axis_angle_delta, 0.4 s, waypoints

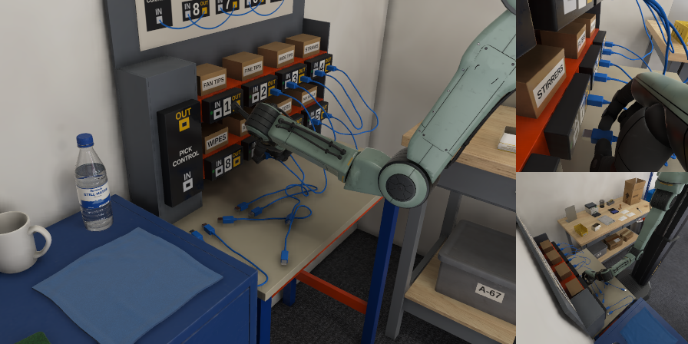R 674 -28 95, 50 -5 -87, -3 -100 3, 1, tips 20 42 128, 26 70 131, 8 54 76, -13 52 67. Base. Camera -176 830 714, 63 -61 -48, -69 -72 2

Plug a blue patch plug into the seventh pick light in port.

position: 0.3 0.0 0.0; rotation: 0.63 -0.24 0.74 0.7; gripper: 0.0; thumb: 0.6 2.0 -1.0; index: 0.2 -1.9 -1.2; middle: 0.0 0.0 0.1; ring: 0.0 0.0 0.0
base: 0.0 0.0 0.0
